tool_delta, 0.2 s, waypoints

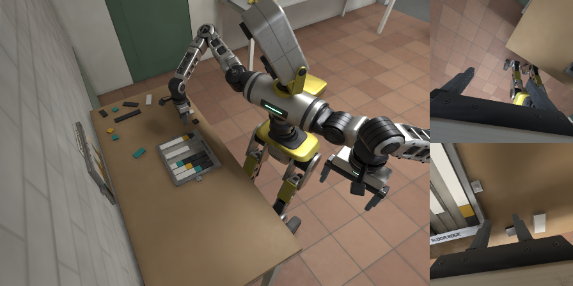R -209 911 959, 0 100 0, -43 0 90, 46. L 302 598 342, 0 100 0, -72 0 69, 110. Base. Camera 975, -4 75 66, 100 5 0

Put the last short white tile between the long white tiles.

R473555503500500502500 L500500500
